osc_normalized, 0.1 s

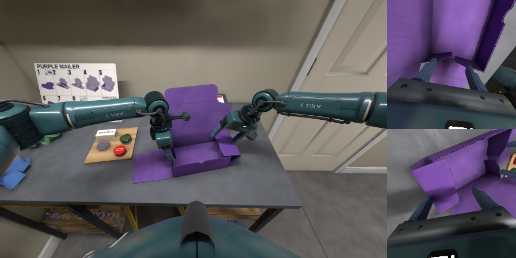R 513 -117 104, 12 44 -89, -16 89 42, 95. L 469 100 79, 3 -7 -100, -99 -17 -1, 70. Base. Head 1 43. Camera 107 0 520, 74 1 -68, 2 -100 0

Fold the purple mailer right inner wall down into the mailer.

[0.004, 0.005, 0.023, 0.119, -0.015, -0.021, -0.73, 0.000, 0.000, 0.000, 0.000, 0.000, 0.000, -0.31, 0.000, 0.000, 0.000, 0.000, 0.000]
